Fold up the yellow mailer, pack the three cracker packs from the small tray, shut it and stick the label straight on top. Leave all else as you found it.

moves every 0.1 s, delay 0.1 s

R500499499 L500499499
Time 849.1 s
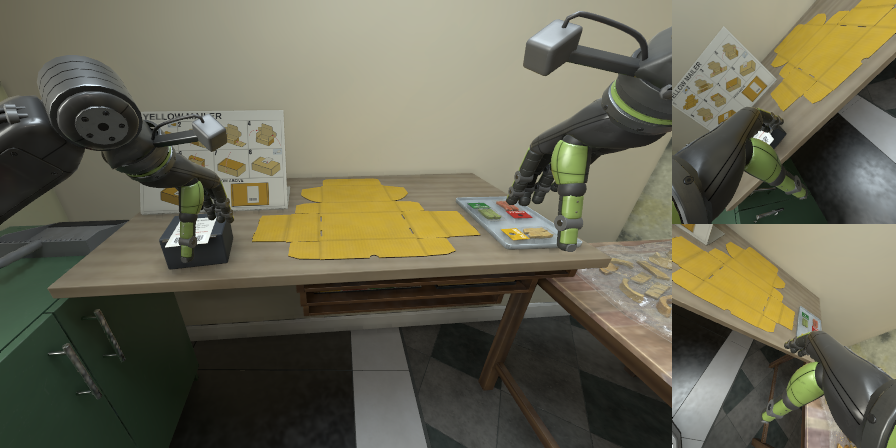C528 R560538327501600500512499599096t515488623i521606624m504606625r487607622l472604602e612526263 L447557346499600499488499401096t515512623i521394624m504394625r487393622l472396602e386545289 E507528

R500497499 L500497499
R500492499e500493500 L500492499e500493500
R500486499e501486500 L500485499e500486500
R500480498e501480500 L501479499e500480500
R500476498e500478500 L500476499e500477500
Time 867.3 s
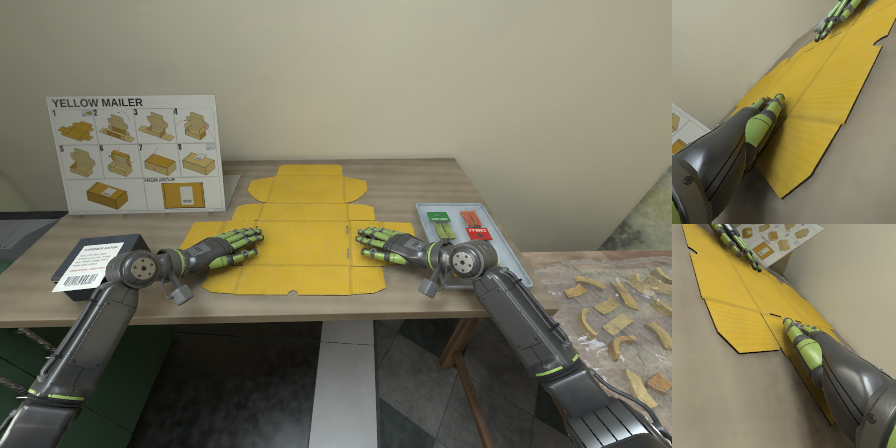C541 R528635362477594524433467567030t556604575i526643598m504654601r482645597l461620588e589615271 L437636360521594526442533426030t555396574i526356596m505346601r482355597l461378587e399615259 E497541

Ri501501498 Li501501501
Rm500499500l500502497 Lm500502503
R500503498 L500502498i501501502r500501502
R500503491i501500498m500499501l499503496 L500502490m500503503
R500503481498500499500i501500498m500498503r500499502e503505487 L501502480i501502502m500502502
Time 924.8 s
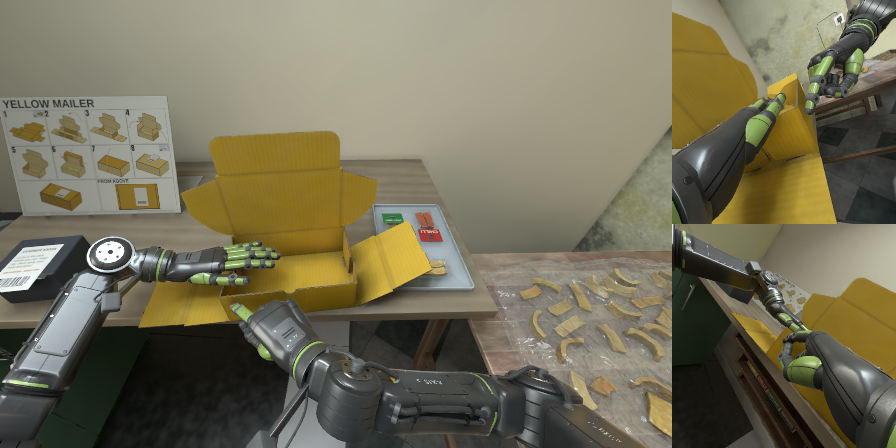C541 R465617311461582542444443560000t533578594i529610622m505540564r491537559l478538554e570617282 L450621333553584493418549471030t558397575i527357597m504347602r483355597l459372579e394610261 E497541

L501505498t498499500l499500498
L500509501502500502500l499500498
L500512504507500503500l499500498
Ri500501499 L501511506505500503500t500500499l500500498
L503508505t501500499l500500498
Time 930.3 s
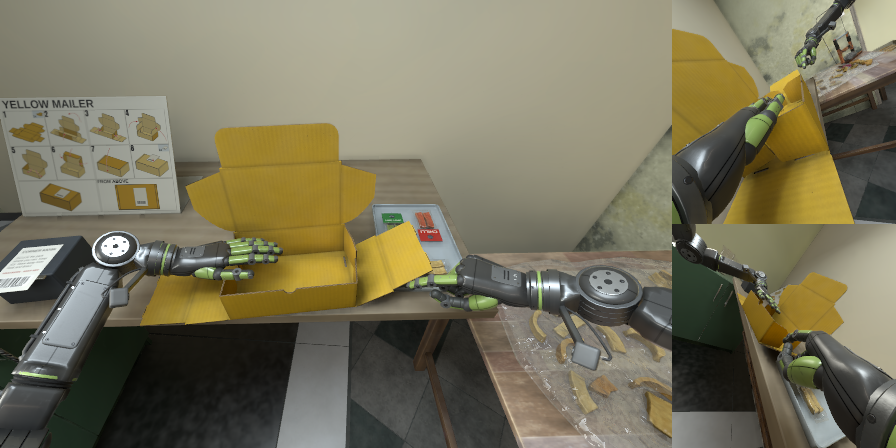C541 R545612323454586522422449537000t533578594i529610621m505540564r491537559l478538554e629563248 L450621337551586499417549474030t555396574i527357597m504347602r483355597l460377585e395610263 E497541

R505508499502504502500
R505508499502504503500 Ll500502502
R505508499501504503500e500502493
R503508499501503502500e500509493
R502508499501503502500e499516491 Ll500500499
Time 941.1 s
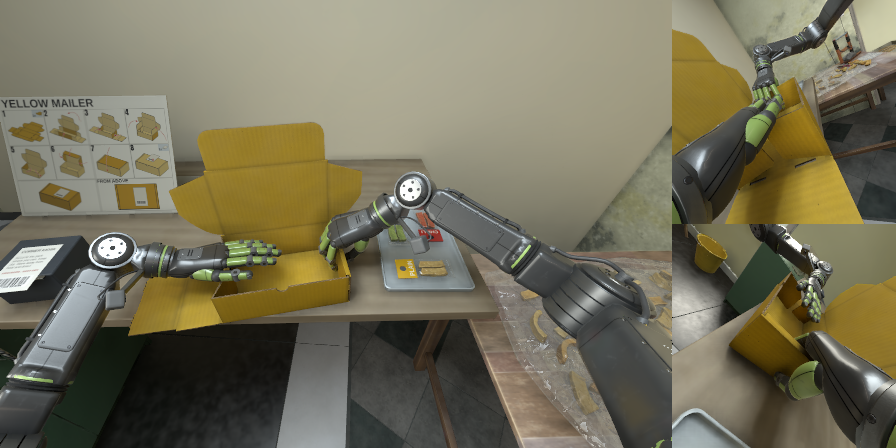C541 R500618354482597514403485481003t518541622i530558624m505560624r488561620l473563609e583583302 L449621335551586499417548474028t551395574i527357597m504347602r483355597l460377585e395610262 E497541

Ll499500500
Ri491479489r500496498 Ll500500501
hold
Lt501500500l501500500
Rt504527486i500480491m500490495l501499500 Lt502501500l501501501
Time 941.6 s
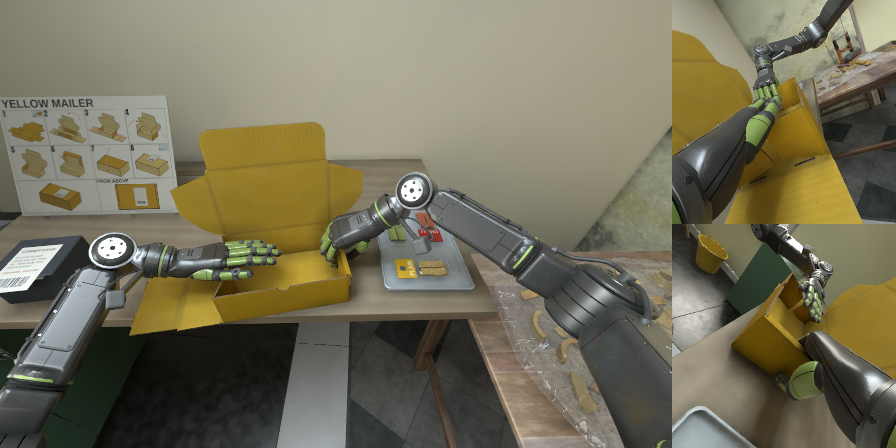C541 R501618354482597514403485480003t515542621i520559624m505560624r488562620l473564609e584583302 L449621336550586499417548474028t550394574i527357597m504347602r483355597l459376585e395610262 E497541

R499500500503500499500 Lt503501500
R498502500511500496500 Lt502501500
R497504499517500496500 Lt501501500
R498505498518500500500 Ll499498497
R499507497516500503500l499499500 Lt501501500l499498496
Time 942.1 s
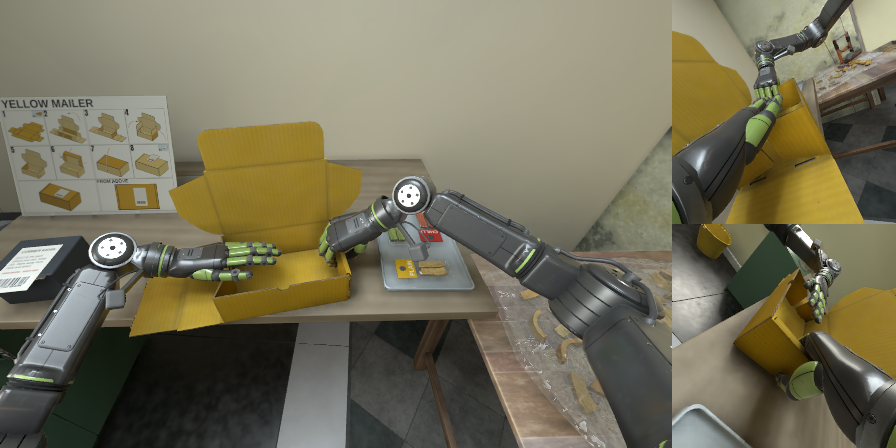C541 R500618354485595527403491478003t515541621i521559624m504560624r488561620l474563609e586582301 L449621336550586499417548474028t552395574i527357597m504347602r483355597l461380588e395610262 E497541

R499510497514500503500 Ll499497496
R499512497511500502500 Ll499497495
L500501500l499497495
Rt506533480i499483493m500492496r500498500l500498500 Lt502501501l499497494
R500510499501499500500 Lt501500501l500497494
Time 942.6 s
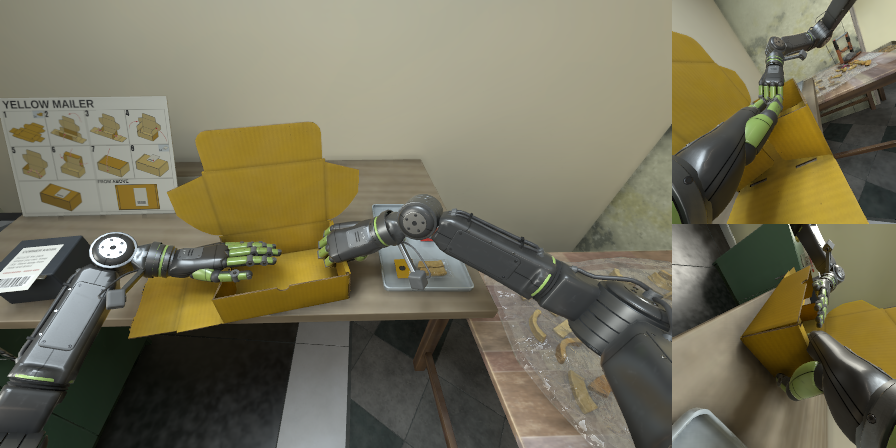C541 R500618355482587547403492477003t514541622i521558623m504560624r488561620l473563609e591586298 L449621336550586499417548474029t553396574i527357597m504347602r483355597l460379587e395610263 E497541

Lt502501501l500496493
Lt499500500l500496492
Lt497499500l499496492
R500512499 Lt499499500l499496492
R500515499r500496499l500497499 Ll499497493
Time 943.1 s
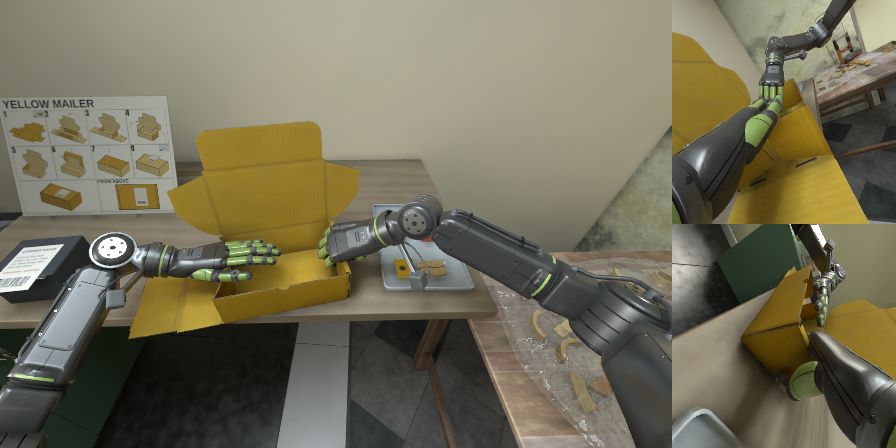C541 R500618355482587547403493477003t514541621i521559624m504560624r488561621l473562609e591585298 L449621336551586499417548474029t553396575i527357597m504347602r483355597l460375582e395610262 E497541

R500517499 Lt498499499l499497493
R500519499 Ll499497493
R500520499 Lt499500499l499498493
Lt498500500l499498494
Lt498499500
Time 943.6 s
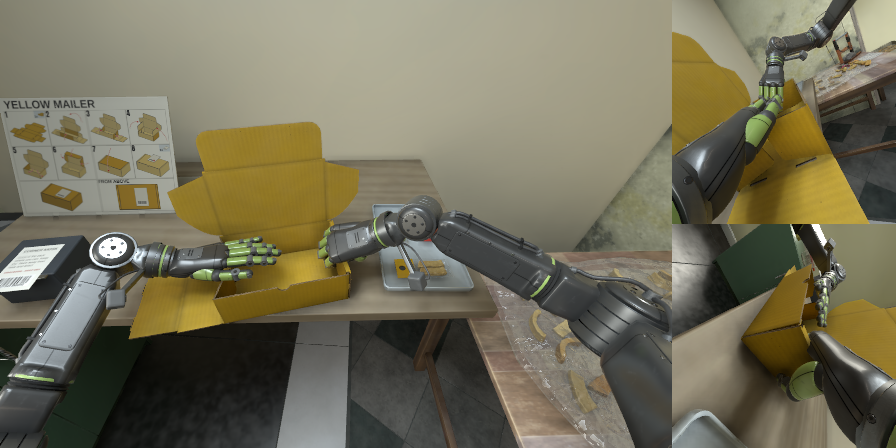C541 R500619355482586548403493477003t513541621i521558624m504560624r488561621l472562609e591586298 L449621336550586499417548474028t551395574i527357597m504347602r483355597l459371576e395610263 E497541

Ll500502502
Rt506530484i499485493m501493497l501498500 Ll500503504
R499513500500498500500t503514494i499493498m500497499r500499500l500499500e500502499 Lt500500501l500503505
R498505502500496500500t500499500i500501500m500501500r500501500l500501500 Lt501501501l500502504
R497498503500496501500t500498500i500503500m500503500r500503500l500503500 Lt502502501l500502504
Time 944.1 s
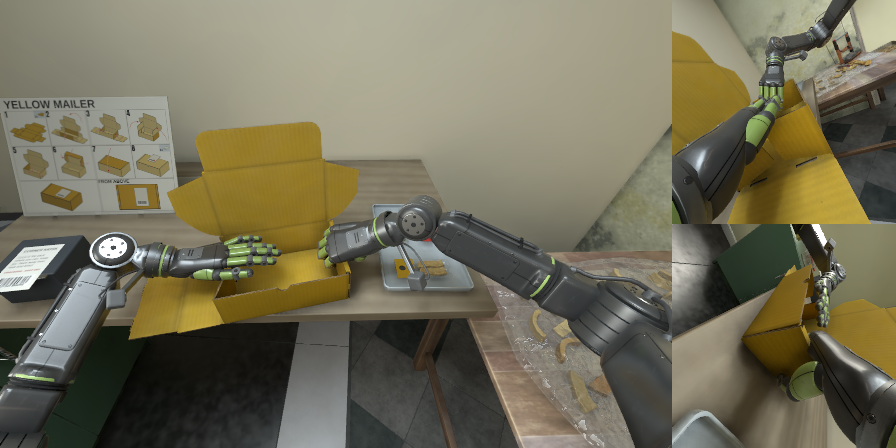C541 R499618355483586547403493477004t513540621i521558624m504560624r488561621l472562609e591585298 L449621336550586499417548474027t550394574i527357597m504347602r483355597l459373577e395610263 E497541

R497493503501497501500t500497500i500505500m500505500r500505500l500505500 Lt501501500
R498491501t501485501i500515501m500513501r500512501l500511500 Lt502501500l501501503
R499493499501499501500t501469501i500524501m500518501r500521501l499518501 Lt501500500l501501502
R500488498498499500500t501474502i500518501m500518501l500516500 Lt500499500l501501502
R501478500495499499500t501486501l501509500 Ll500501502
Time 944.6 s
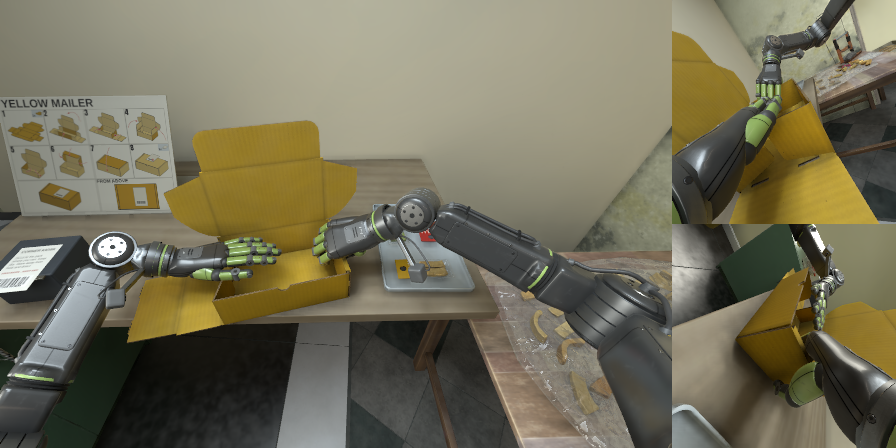C541 R498616355481587546404493473036t514523623i521574625m504573625r487574622l472574610e590584298 L449621336550586499416548474028t551395574i527357597m504347602r483355597l459375582e395609262 E497541

R500465501492500498500i500502500l501506499 L495498496500500498500t501501500l500501502
R499456501488500497500i500501500 L487495493500499495500t499500500l500502503
R497459499487503498500t500501500 L481493490500498493500t502501500
R494469496489508498500 L478492488500498493500t504501500
R489482492489517499500 L471494486500499495500t504501500e486495485
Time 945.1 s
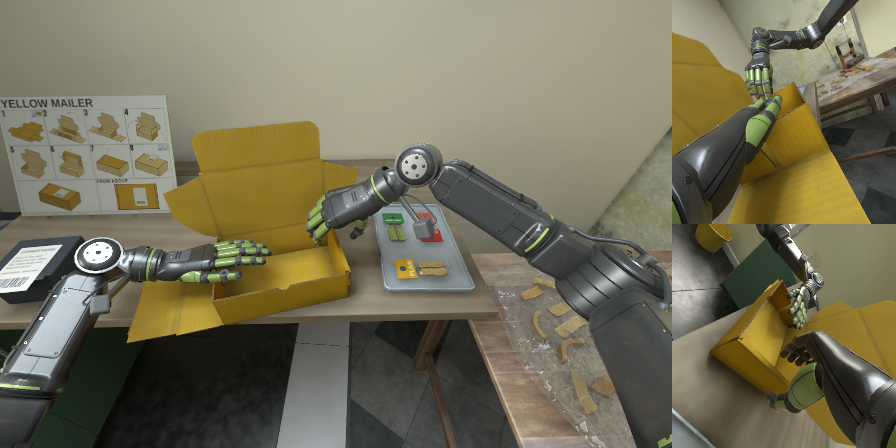C541 R498599355484594531403491475060t515509624i521584625m504584625r488584622l473587609e585574304 L445620333556583499420553472028t551395574i527357597m504347602r483355597l460377585e393610258 E497541

R483491489488525500500 L464497485
R480498488487530500500e493491505 L457499481500498499500
R479499488487531500500e490490506 L454500478501496499500t501501500
R480501488488531501500 L459503473504490498500
R482504489490529501500 L471505469507482497500t500500499e503515443
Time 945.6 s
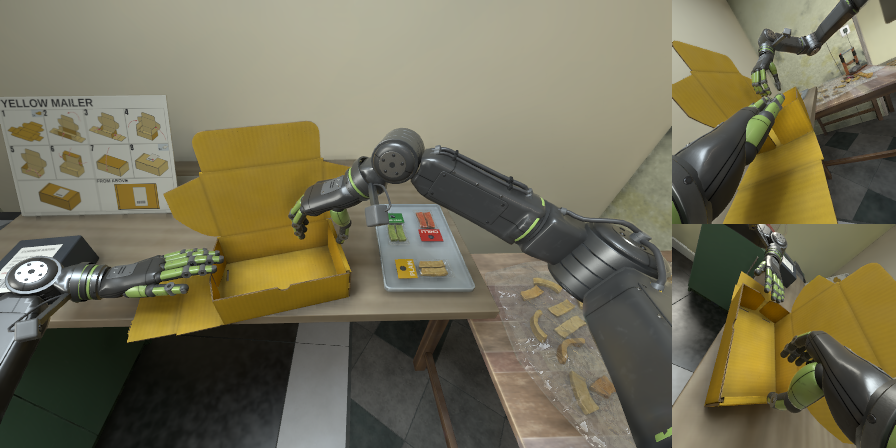C541 R489595350494599514403491521059t515509624i521584625m504584625r488584622l473587609e581568307 L425619325560580503424558469029t555396574i527357597m504347602r483355597l460378586e385606247 E497541

R485511491492529500500 L479507465509477496500t500499500e517524433
R486521494493530499500 L482508463511474496500
R487531496495531499500 L482509463511472496500
R487540498497532498500 L482510463511471495500
R489540500498528498500 L484509467510474495500
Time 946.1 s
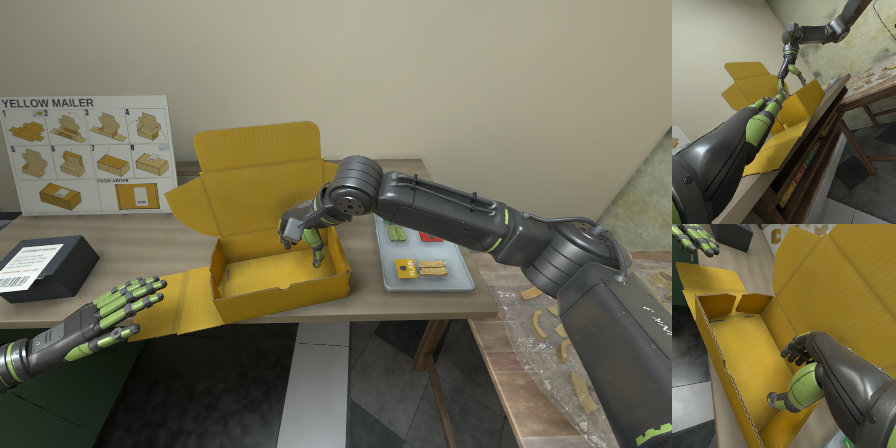C541 R481604346498600502428497570059t515510624i521584625m504584625r488584622l473587609e572570310 L412622309556572541446570453029t556396574i527357597m504347602r483355597l460378586e395616212 E497541

R493534500499519499500 L488507473508479496500
R497525500500510500500 L493505482505486498500
R500519500 L498502492503494499500
R500514500
hold
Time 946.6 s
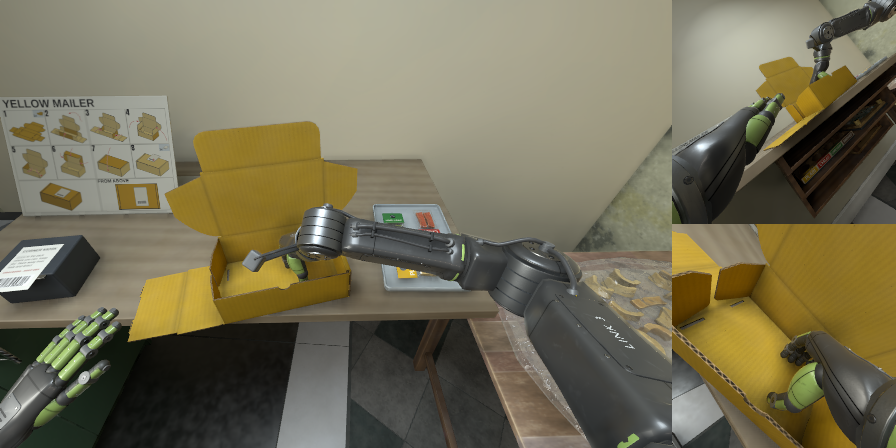C541 R477619346499600501453499588059t515509624i521583625m504583624r488584622l473587609e564579310 L405625298542561567467579448029t556396574i527357597m504347602r483355597l460378586e416622195 E497541

Rm500502501
R502512499i500502501 L501500502499500500500
Rt501501501
Ri500503501m501503502
L500500501
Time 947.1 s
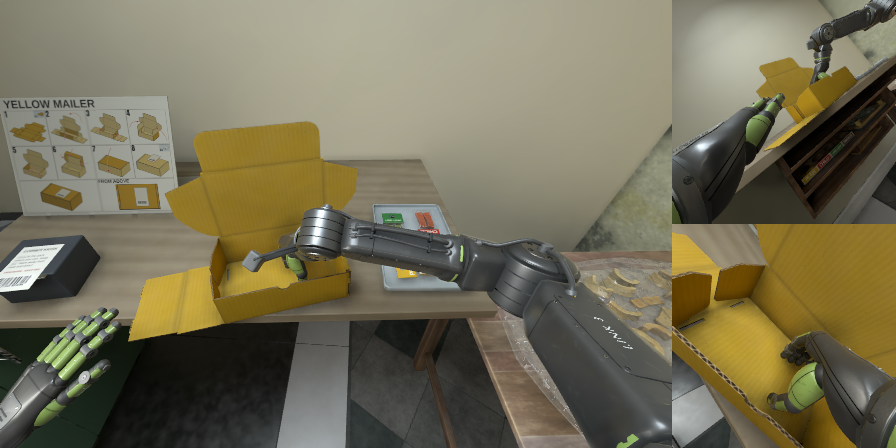C541 R476619347499600501453498588059t514509624i521583626m504583625r488584622l473587609e564579311 L405625298542561567467579448029t556396574i527357597m504347602r483355597l460378586e416622196 E497541

Rt502500500i501503500m501503501
Ri501504500 Lt500501502i501504504m500506507r500501501
Lt499508509i502513513m500546525r501523517l501505505
Rm501504501 Lt494514515i502520517m501596509r504576519l506541519
Lt486520516i502523517m501601460r507602481l515578501
Ri500505499 Lt480519514i501516510m501561438r506576444l516574466
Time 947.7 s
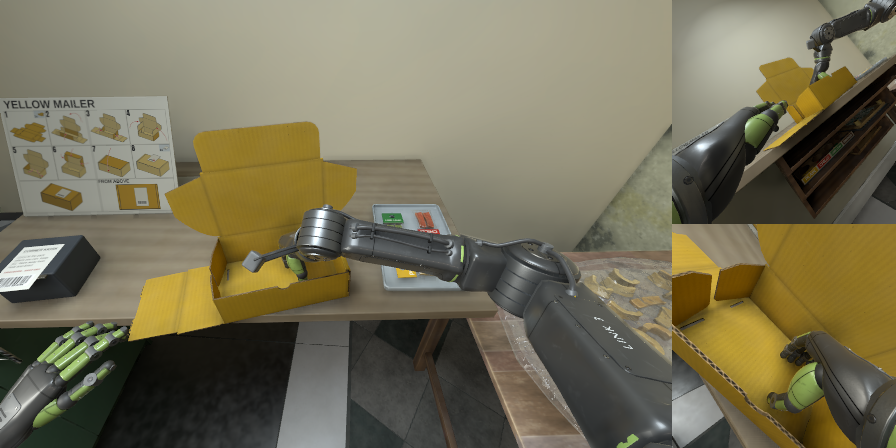C541 R476619347499600502453498588059t515509624i521583626m504584625r488584622l473587609e564579311 L405625298542561567467579448000t551406587i529373612m505424623r485410620l465404602e416622196 E497541

Lt484509504i500510505m500516459r503530448l504541454
Lt492502498i499508503l505508468
Rt502501501i500498501 Lt497502500m500499495r500500494l504499488
Ri500497501m500505502 L501501501t500504501i500503502r500499495
L503509502502499499500
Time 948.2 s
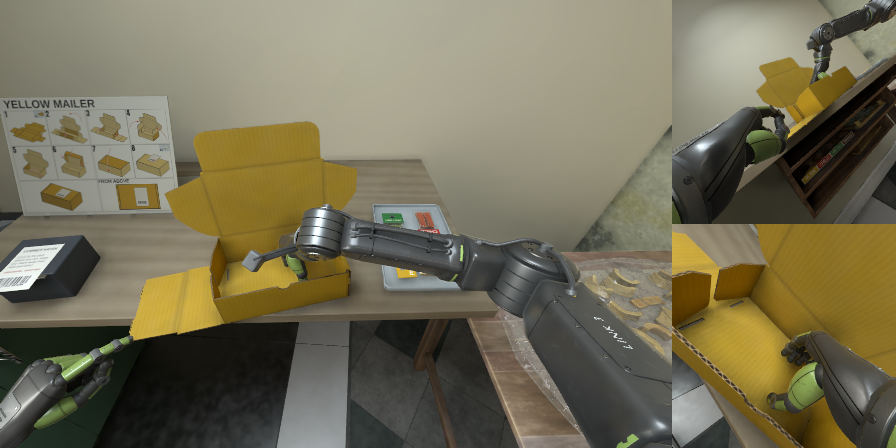C541 R476619347499600501453499588061t515509624i521587625m504583625r488584622l473587609e564579311 L405625298542561567467579448000t533419594i529390621m505460566r490463562l478463556e416622196 E497541

Ri500497500 L505521502505497497500
Rt501503500i500499500m500502501 L507531502507496496500e525510505
Rt501508500i500497500m500499500 L509535503508495496500e519507502
Rt501513499i500495500m500498500 L508532506507495496500e511504502
Rt501512499 L505526509505496496500e505504505
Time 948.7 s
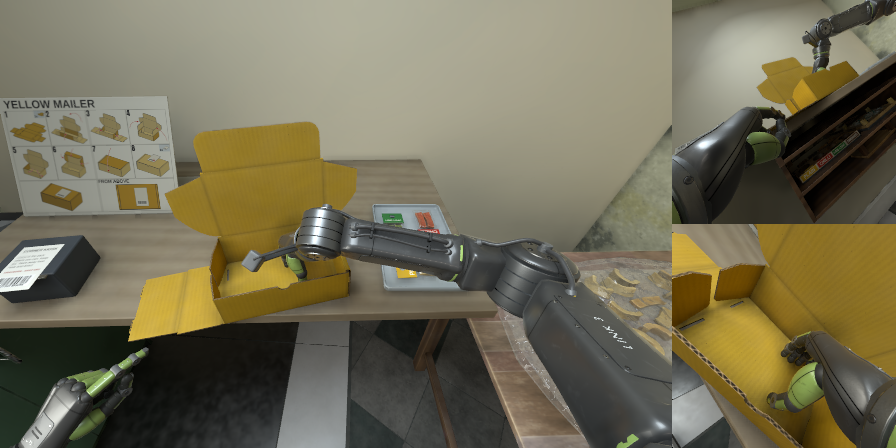C541 R476619347499600501453499588060t514509624i521586626m504583625r488584622l473587609e563579311 L408638299541551576475586455000t533422595i529390622m505460564r490462559l478463555e424625197 E497541

Rt501511499 L502516516503496498500e501504511
Rt501506500i500496500m500499500 L499506522501497500500
Rt501503500 L498496520500498500500
Rt501501501i500497500m500500501 L498489515499499500500
Rt501500501i500498500 L499476509497501501500
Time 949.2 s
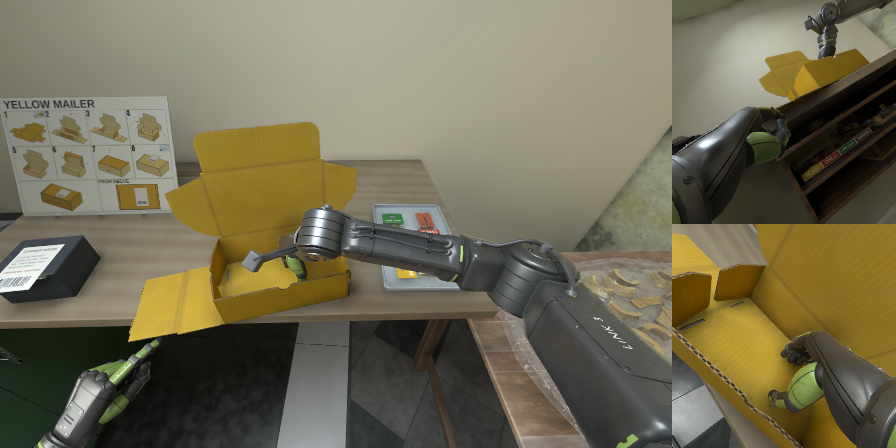C541 R476619347499600501453499588056t514513624i521585625m504583625r488584622l473587609e564579311 L408643308538547580480588458000t533422595i529390622m505460564r490462559l478463555e425628202 E497541

Rt501499500m500501500 L500465506496503503500e484494495
Ri500499500 L503459507494506504500
L507457510493507504500i500499499
Rt501498501 L512457513492509505500
L516460515491510505500
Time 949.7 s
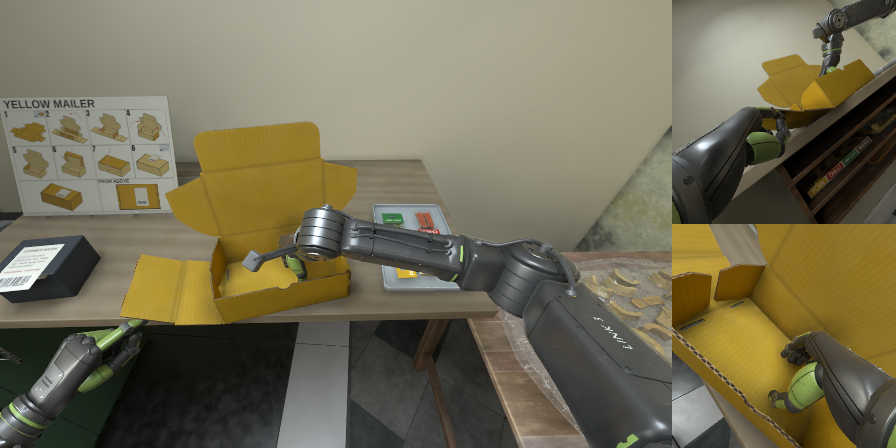C541 R476619347499600501453498588056t514513624i521584625m503582624r488584622l473587609e564579311 L410624312542557571471582451000t533422595i529392622m505460564r490462559l478463555e414624201 E497541

L520463517491512506500i500497499
L524466520490514507500i500497499
L528470522490515508500
L530475522491514509500i500497499e455467542
Rt501498500 L527482519493511508500
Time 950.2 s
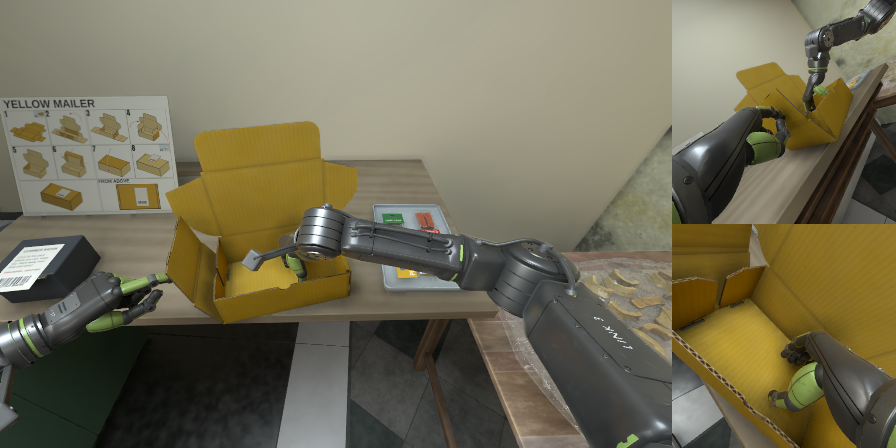C541 R476619347499600501453499588056t514513624i521584625m504583624r488584622l473587609e564579311 L422607320548574548448568448000t533422595i529391621m505460564r490462559l478463555e388610213 E497541

L521489515495508506500
L512494508497505503500
hold
Rm500502501 Li501499499
L501500501
